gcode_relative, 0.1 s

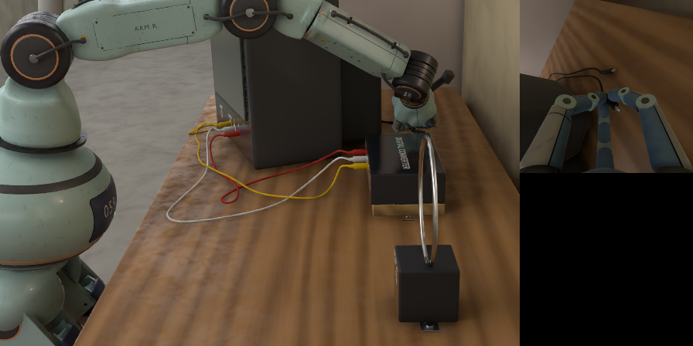R 663 327 56, 8 78 -62, 11 -62 -78, 5, tips 0 -8 143, 11 5 145, -11 1 145. Base. Camera 480 -1315 569, -9 93 -35, 100 8 -6

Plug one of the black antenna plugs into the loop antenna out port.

G91 G1 X3.3 Y-6.7 Z5.9 A-0.4 B0.6 C-2.5 S0.2
